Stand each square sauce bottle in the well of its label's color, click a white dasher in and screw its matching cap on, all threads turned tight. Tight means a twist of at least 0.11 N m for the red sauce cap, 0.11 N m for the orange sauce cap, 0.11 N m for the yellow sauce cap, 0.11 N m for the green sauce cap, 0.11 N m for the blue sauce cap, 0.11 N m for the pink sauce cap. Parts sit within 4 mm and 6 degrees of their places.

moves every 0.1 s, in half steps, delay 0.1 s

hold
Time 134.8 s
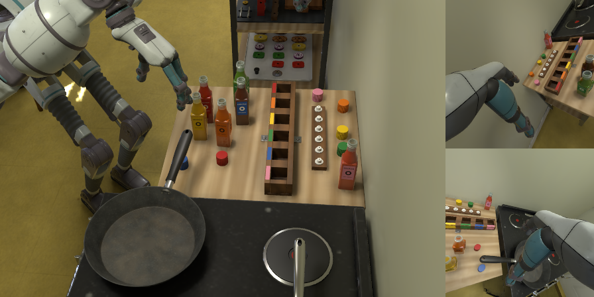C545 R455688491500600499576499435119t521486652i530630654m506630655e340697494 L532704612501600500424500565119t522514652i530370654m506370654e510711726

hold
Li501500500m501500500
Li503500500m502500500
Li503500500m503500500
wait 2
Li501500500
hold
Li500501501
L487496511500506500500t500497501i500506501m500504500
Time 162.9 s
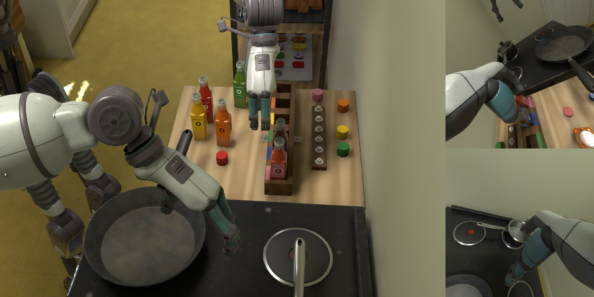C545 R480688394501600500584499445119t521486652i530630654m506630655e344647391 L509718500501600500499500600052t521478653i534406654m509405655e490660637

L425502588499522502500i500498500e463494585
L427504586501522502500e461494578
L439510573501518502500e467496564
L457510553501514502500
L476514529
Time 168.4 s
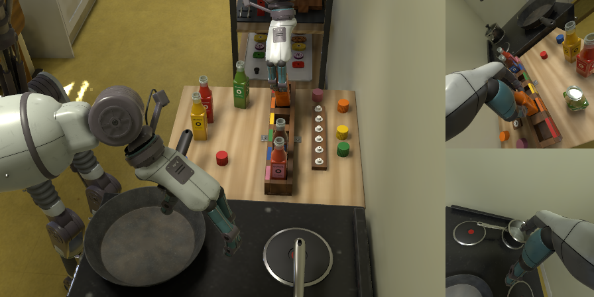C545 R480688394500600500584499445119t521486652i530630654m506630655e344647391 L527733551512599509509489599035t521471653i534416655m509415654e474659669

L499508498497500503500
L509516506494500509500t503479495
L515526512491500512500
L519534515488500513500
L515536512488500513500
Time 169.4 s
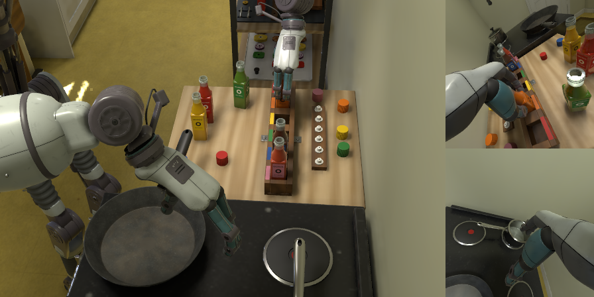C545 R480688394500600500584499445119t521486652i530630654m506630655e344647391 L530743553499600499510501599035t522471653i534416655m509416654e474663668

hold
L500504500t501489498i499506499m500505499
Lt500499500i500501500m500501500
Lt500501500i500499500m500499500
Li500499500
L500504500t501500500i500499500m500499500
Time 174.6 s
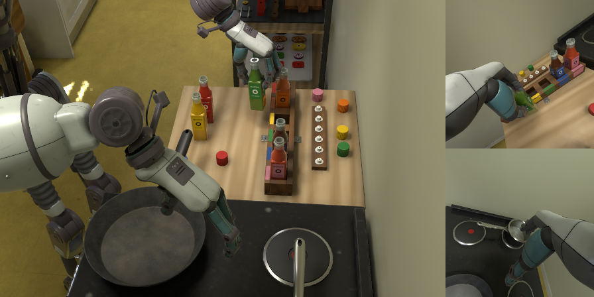C545 R480688394500600500584500445119t521486652i530630654m506630655e344647391 L513728543504600493403506522035t521471653i534417655m509416654e474661668

L548506405493486494500e550524404
L538508425493490494500e535522424
L526514449495492497500e520520449
L512508476e509510475
hold
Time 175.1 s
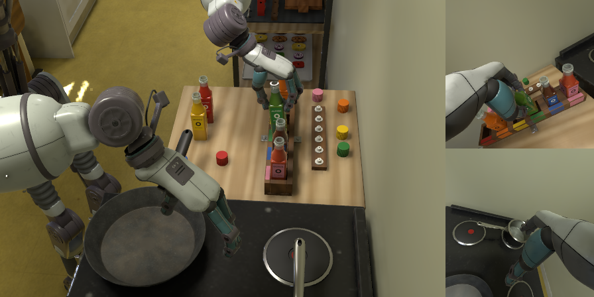C545 R480688394500600500584500445119t521486652i530630654m506630655e344647391 L525731521508599489401510511035t521471653i534417655m509416654e486667646

hold
hold
L502506499500496500500
L502512499500494500500
L497512505
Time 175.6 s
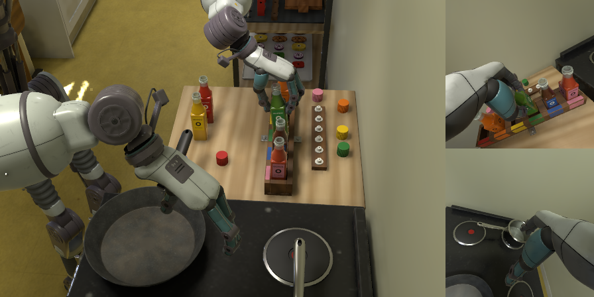C545 R480688394501600500584499445119t521486652i530630654m506630655e344647391 L525731520509599488401510509035t521471653i534417655m509416654e486668645

L491504512500498500500t504478494
L491502510
L497508503503500503500
L506520493508500508500
L512530487511500511500
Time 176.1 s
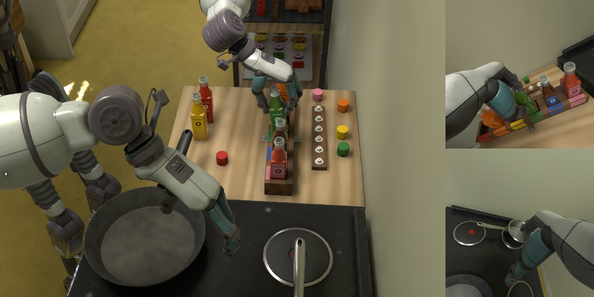C545 R480688394501600500584499445119t521486652i530630654m506630655e344647391 L524733522509599489401510507034t521471653i534417655m509416654e486669645

L513536483513500514500
L512536487511500511500
L506526491506500508500e509502473
L503516497503500505500
L501506498
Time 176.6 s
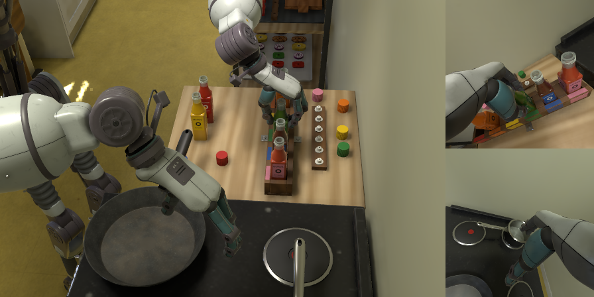C545 R480688394500600500584500445119t521486652i530630654m506630655e344647391 L527742519499600498400500508034t521471653i534417655m509416654e489671637

hold
hold
R500502500
L500500500t502483497i499511497m499507498
L500502500t501494499i500504499m500502499
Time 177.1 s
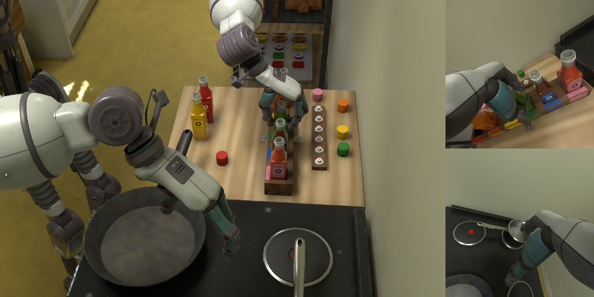C545 R480688394500600500584499445119t521486652i530630654m506630655e344647391 L527743519499600498400499508035t521472653i534417655m509416654e489671636

L500504500t500501500i500499500m500499500
hold
L500504500i500499500m500499500
Lt500501500i500499500m500499500
L500496500500502500500t500503500i500497500m500497500
L500468500500510500500t500506500i499492499m500493500
L500434500500526500500t500509500i499489499m500491500
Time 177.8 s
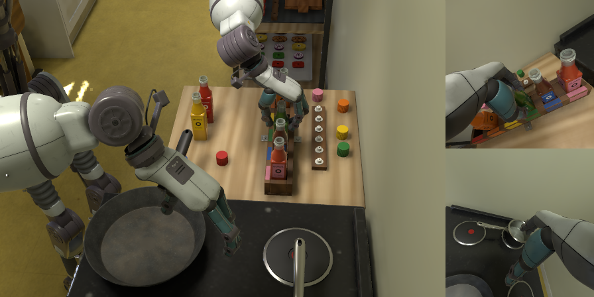C545 R480688394500600500584500445119t521486652i530630654m506630655e344647391 L527743519499600498400499509042t521475653i534413656m509412654e489671636

L496410499500554500500t500509500i500490499m500491500
L489404501500580500500t500505500e483444564
L485404500500588500500t500501500i500498500e482444561
L480410499498586501500e483454549
L466420495498586501500e484466535
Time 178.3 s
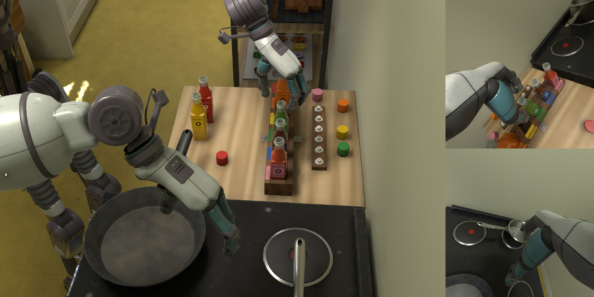C545 R480688394500600500584499445119t521486652i530630654m506630655e344647391 L524720519499600501423499563061t521483653i534402655m509402655e486660648

L454430494498586501500e490474522
L439444494499586502500
L421470493499588502500
L408486496499592504500
L401496505499594504500
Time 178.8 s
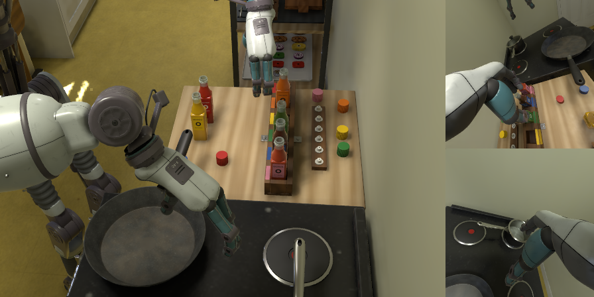C545 R480688394500600500584500445119t521486652i530630654m506630655e344647391 L509706517501600501491499600061t521483653i534402655m509402655e484655653

L400500517499596504500e509510482
L401502530499598502500e510510480
L406502541501598502500e510512478
L412506551501596502500e509512475
L418522553503596505500e512516470
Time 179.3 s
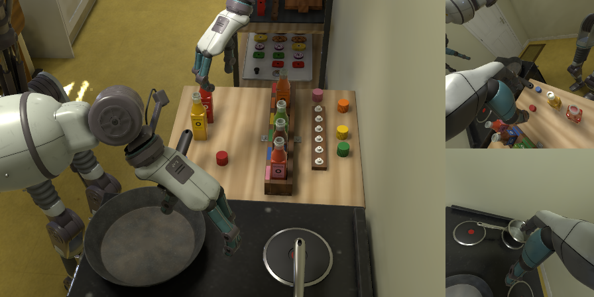C545 R480688394501600500584499445119t521486652i530630654m506630655e344647391 L484706524502600500571498571061t521483653i534402655m509402655e485657649

L429546547503598503500e516524457
L449564538503592503500e518532447
L470566521503576503500e517530444
L487556509503556503500
L495530503502528501500
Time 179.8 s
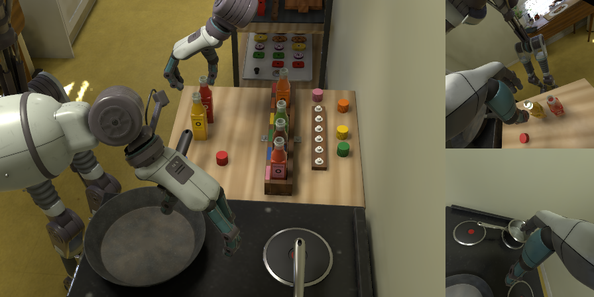C545 R480688394500600500584500445119t521486652i530630654m506630655e344647391 L470719533501600499600499501061t521483653i534402655m509402655e489663640

hold
hold
L500500500502500501500
hold
hold
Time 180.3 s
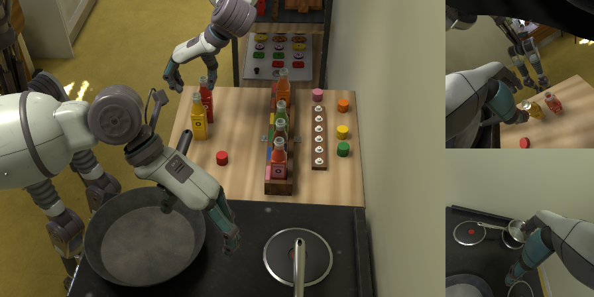C545 R480688394500600500584499445119t521486652i530630654m506630655e344647391 L469721534500600500600500493061t521483653i533402655m509402655e490665637

hold
L500520500t500498500i500501500m500501500
L499540502t500494500i500505500m500505500
L501564502
L502574499t500495500i500505500m500505500e497526497
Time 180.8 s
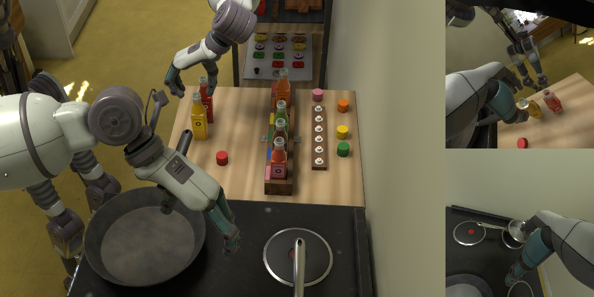C545 R480688394500600500584499445119t521486652i530630654m506630655e344647391 L469726533500600500600500493054t521479653i533405655m509405655e490667636

L502580499t500496500i500505500m500505500e497526495
L500572500499502498500t500496500i500505500m500505500e497524497
L499554502t500496500i500505500m500505500e496520499
L499534502t500496500i500505500m500505500e498512499
L500516500t500496500i500505500m500505500
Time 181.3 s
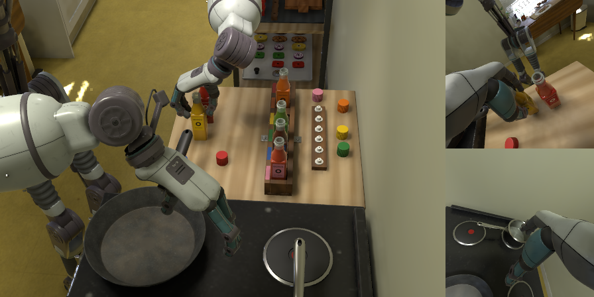C545 R480688394500600500584499445119t521486652i530630654m506630655e344647391 L470744533501600500600499492041t521473653i533412655m509412655e489674635

Lt500496500i500505500m500499500
Lt500497499i500502499m500502499
Lt501489498i499505499m499506498
Lt502481496i499509498m499510497
Lt502479495i499510498m499510497
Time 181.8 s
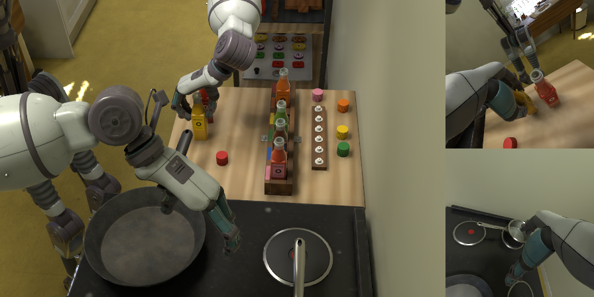C545 R480688394500600500584499445119t521486652i530630654m506630655e344647391 L470746533501600500600499492036t521471653i533415655m509415654e489674635

Lt502479495i499511497m500511497
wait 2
L499494502t501479495
L502466501
L512436501498500499500
L545420504497500497500
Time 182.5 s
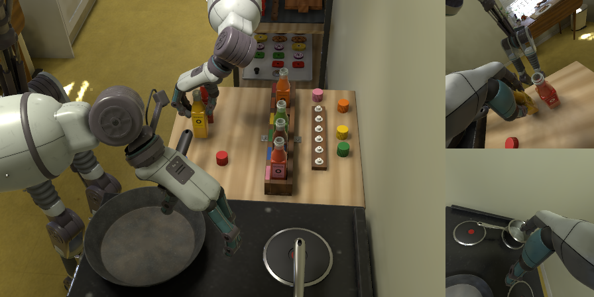C545 R480688394500600500584499445119t521486652i530630654m506630655e344647391 L470741533501600500600499492035t521470653i534416654m510415654e489674635

L577424506495502497500e504462509
L606450507493502496500e503470503
L622480508493502494500e503482497
L628500509493502494500e505492489
L628504507494502492500e507494483
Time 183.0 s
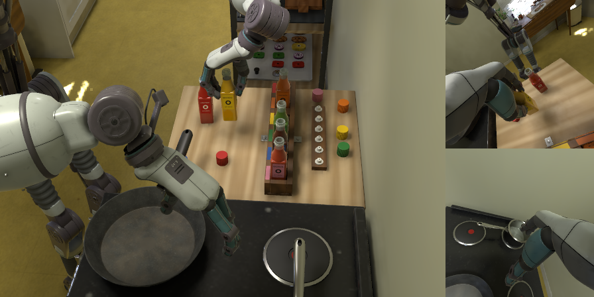C545 R480688394500600500584499445119t521486652i530630654m506630655e344647391 L495728535505600494599495491035t521470653i534416654m510415655e489666637

L626504509494502492500e508496477
L620504509496502493500e509496473
L597510507496502493500e509500473
L569514504e506502479
L537508502
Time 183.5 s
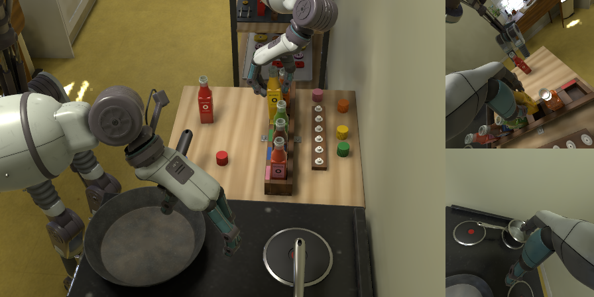C545 R480688394500600500584499445119t521486652i530630654m506630655e344647391 L524730538508599489599491490034t521470653i534416654m510416655e491666631

L512502501499500496500
hold
hold
L499508498
L496516499
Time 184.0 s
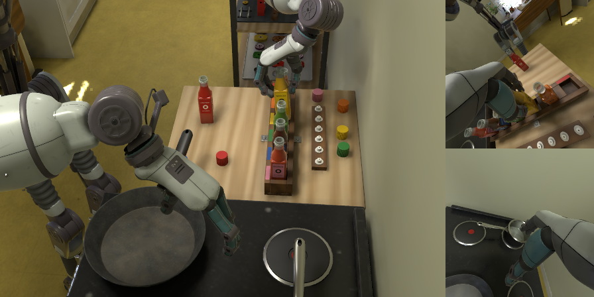C545 R480688394500600500584499445119t521486652i530630654m506630655e344647391 L527731538510599488599489490034t521470653i534416654m510416655e492666630

L493516504
L489506511
L491502510502500501500
L497508503503500503500
L504518493507500506500
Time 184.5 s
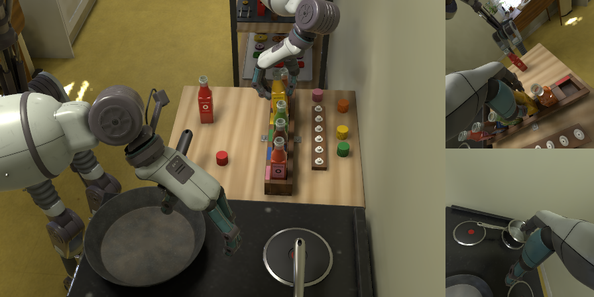C545 R480688394500600500584499445119t521486652i530630654m506630655e344647391 L526734539510599489599489489034t521470653i534416654m510416654e491667632

L510530486510500509500
L511534482512500509500
L510534486512500509500
L506524491
L503516495503500503500e503502480
